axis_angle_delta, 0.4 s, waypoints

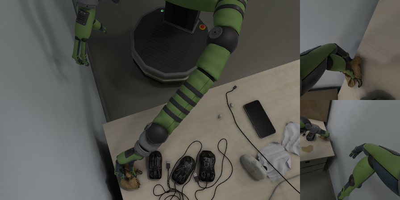R 644 -75 287, 0 0 -100, 100 0 0, 118, tips 15 -28 141, 23 110 144, 6 110 144. L 978 208 24, 56 27 -78, -54 84 -9, 13, tips 14 -21 147, 23 -49 144, 6 -49 144. Camera 922 276 945, -27 -14 -95, -44 90 0

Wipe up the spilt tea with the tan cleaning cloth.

right position: 0.0 0.0 0.0
left position: -0.1 -0.1 1.0; rotation: 0.11 0.93 0.35 0.7; gripper: 0.0; thumb: 0.2 -1.6 0.1; index: -0.2 0.9 -0.4; middle: -0.1 0.7 -0.3
